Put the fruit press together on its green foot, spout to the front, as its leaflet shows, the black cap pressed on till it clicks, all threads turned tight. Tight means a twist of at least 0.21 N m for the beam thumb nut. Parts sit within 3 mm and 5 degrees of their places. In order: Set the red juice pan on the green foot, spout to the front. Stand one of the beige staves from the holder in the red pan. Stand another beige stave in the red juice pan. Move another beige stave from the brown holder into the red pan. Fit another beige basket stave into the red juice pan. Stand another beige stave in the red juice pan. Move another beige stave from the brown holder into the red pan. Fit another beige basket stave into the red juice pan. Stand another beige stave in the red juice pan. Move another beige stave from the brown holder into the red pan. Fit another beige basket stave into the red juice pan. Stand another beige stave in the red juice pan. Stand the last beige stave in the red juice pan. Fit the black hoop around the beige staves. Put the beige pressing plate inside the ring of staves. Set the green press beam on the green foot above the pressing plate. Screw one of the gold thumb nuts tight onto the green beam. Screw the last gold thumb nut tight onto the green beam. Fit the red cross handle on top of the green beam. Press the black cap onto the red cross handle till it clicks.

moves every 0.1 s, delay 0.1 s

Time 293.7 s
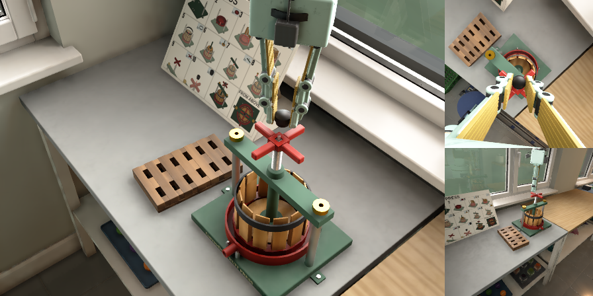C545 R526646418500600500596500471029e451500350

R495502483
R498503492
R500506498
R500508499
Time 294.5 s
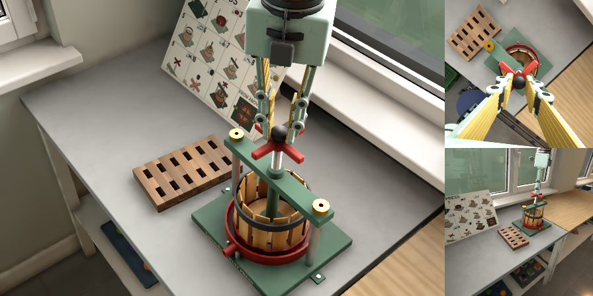C545 R524649412500600500596500471029e451499347

hold
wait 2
R501505501
R501499501
R501498501
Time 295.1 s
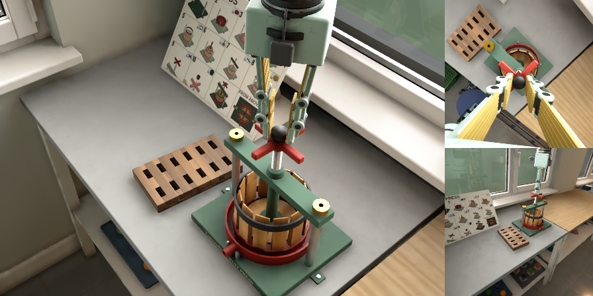C545 R524649412500600500596500471029e451499347

hold
hold
R501499501
R501500501501500500527
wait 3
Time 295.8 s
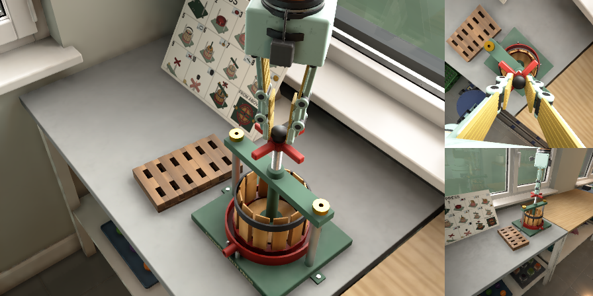C545 R524649412500600500596500471032e451499347

hold
hold
R500498500
R499488500
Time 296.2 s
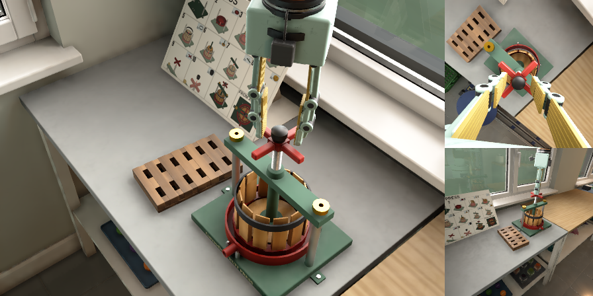C545 R524649412500600500596500471056e451499347

R499476499
R495466496
R489463491
R478466483
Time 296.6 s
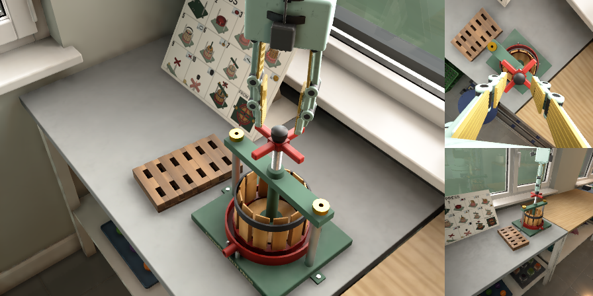C545 R524640412500600501596500471056e447495344

R471473478
R472482479
R480488485
R490495492
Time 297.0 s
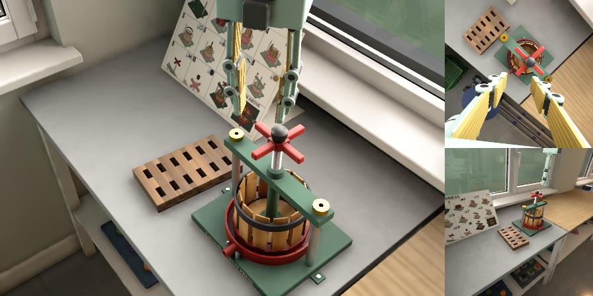C545 R514629404501600501596499471056e435486334

hold
hold
hold
hold
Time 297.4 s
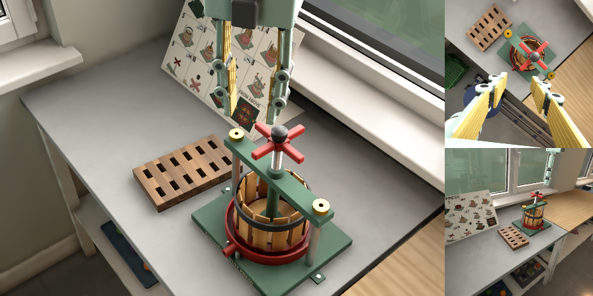C545 R510627401500600501596500471056e433485332

hold
hold
hold
hold
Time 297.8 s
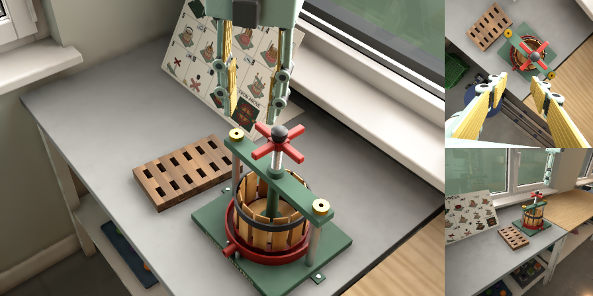C545 R511627401500600500596500471056e434485332

hold
hold
hold
hold
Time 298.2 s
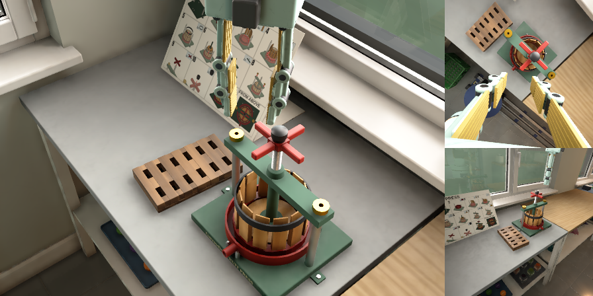C545 R510627401500600500596500471056e434485332

hold
hold
hold
hold
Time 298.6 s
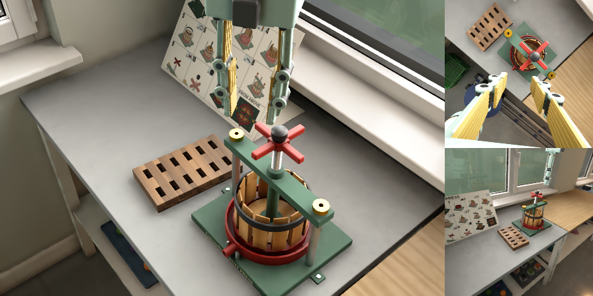C545 R511627401500600500596500471056e434485332

done
